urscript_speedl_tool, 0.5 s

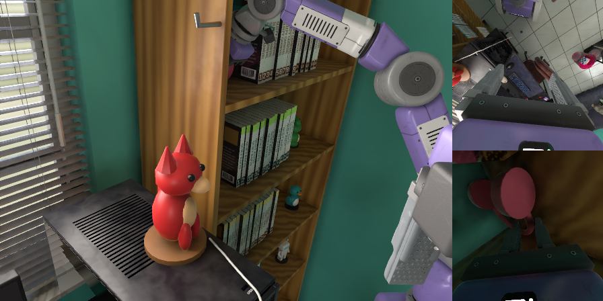R -31 198 789, -51 75 42, 52 66 -54, 31. L 154 188 133, 0 100 0, 5 0 -100, 94. Camera 1600, 3 46 89, 100 -7 0

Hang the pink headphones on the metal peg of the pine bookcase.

speedl(in_tool([0.001, 0.002, 0.021, -0.01, 0.00, -0.01]), a=5) # right
rq_move(171) # right
speedl(in_tool([0.000, 0.000, 0.000, 0.00, 0.00, 0.00]), a=5) # left
rq_move(0) # left
